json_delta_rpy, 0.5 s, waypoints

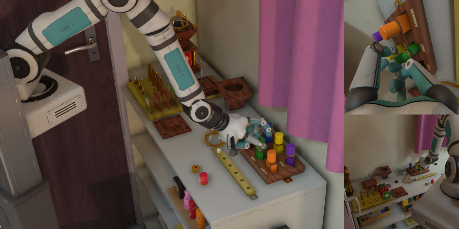R 511 -478 87, 62 -42 -67, 36 90 -23, 31, tips 0 -26 146, -22 7 87, -9 -14 111, -16 22 146, -39 -13 146. Base. Camera -594 -1286 1115, 57 61 -55, 69 -72 -8

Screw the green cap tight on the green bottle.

{"arm": {"position": {"x": 0.7, "y": -3.9, "z": 0.4}, "rotation": {"roll": 0.0, "pitch": -0.1, "yaw": 31.8}, "grip": 0.21, "thumb": {"thumb_x": 0.0, "thumb_y": -0.1, "thumb_z": -0.3}, "index": {"index_x": 1.4, "index_y": -0.8, "index_z": 6.2}, "middle": {"middle_x": -2.1, "middle_y": -2.3, "middle_z": -6.6}, "ring": {"ring_x": -0.5, "ring_y": 0.7, "ring_z": 0.0}, "little": {"little_x": 0.1, "little_y": 0.0, "little_z": -0.1}}}
